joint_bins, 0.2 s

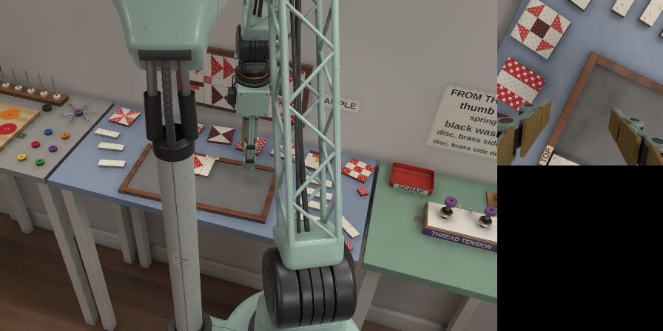R joints -27 25 129 2 26 95, 528 263 78, 0 2 -100, -93 -36 -1, 88. Torso joints 57. Base. Camera -488 -31 972, 72 20 -67, 30 -95 3

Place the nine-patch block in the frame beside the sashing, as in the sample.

145 126 129 128 129 85 128 128 128 128 128
